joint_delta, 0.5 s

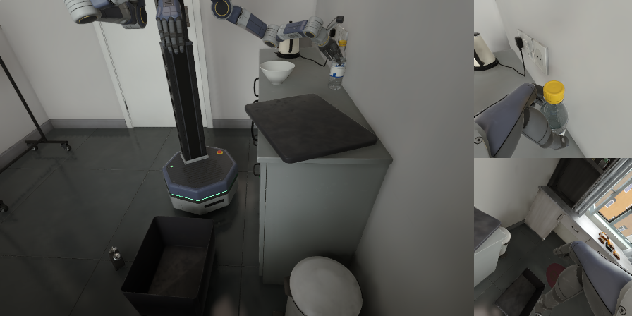R joints 32 104 -70 93 68 -98 75, 541 -124 1161, 4 3 -100, 95 -30 3, 96, tips 15 -12 123, 21 106 124, 4 106 125, -13 107 122, -28 104 102. L joints 68 62 -64 72 4 -99 131, 464 655 978, 41 42 -81, 72 -69 0, 81, tips 15 0 124, 21 -96 126, 4 -96 125, -12 -96 122, -28 -95 107. Torso joints 587. Camera 1431 -327 1353, -74 32 -59, 42 91 -4

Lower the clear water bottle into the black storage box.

L500500500500500500500482t500490500i500508500m500510500r500510500l500511502
